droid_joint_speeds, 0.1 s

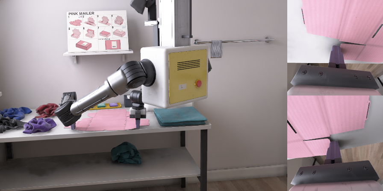R joints 65 21 -99 122 59 -86 144, 324 -11 17, 3 3 -100, -65 -76 -4, 0. L joints 50 38 -54 83 61 -94 -6, 571 279 20, -2 -3 -100, -64 -77 4, 0. Torso joints 316. Base. Camera -1128 1145 591, 75 -63 -21, -64 -76 -3

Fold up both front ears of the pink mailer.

[0.16, 0.29, -0.11, 0.05, 0.08, 0.23, -0.65, 1.00, -0.20, 0.16, 0.11, 0.40, 0.01, -0.07, 0.63, 1.00, -0.004, 0.000, 0.000, 0.00]
